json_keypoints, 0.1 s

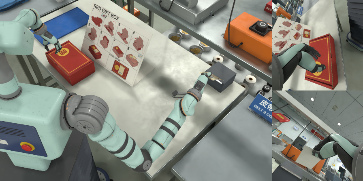R 452 -642 986, 82 -39 -41, 31 -29 91, 0, tips 13 33 104, 18 40 105, 4 43 105. L 520 137 954, 2 21 -98, -5 98 21, 30, tips 13 -18 104, 18 -61 106, 4 -61 105. Base. Camera -380 -482 1870, 61 12 -78, 18 -98 -1
{"right": {"points": [353.3, -595.1, 1034.8, 449.0, -639.3, 976.7, 455.3, -645.1, 994.8], "thumb": [12.8, 32.5, 103.9], "index": [17.9, 40.4, 104.9], "middle": [3.5, 42.9, 104.9]}, "left": {"points": [516.9, 111.4, 1071.5, 518.6, 161.2, 959.5, 520.9, 112.5, 949.0], "thumb": [12.7, -18.2, 104.2], "index": [17.5, -60.7, 105.6], "middle": [3.5, -60.6, 105.1]}, "base": [0.0, 0.0, 0.000]}

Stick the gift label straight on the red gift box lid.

{"right": {"points": [353.4, -593.8, 1035.5, 449.1, -638.1, 977.5, 455.3, -643.8, 995.6], "thumb": [15.8, 42.5, 99.9], "index": [16.9, 33.6, 102.6], "middle": [3.7, 40.6, 103.7]}, "left": {"points": [517.0, 112.8, 1071.2, 518.7, 162.4, 959.2, 521.0, 113.7, 948.8], "thumb": [12.5, -18.4, 104.3], "index": [17.5, -60.9, 105.6], "middle": [3.5, -60.2, 105.5]}, "base": [4.9, 42.6, -0.066]}
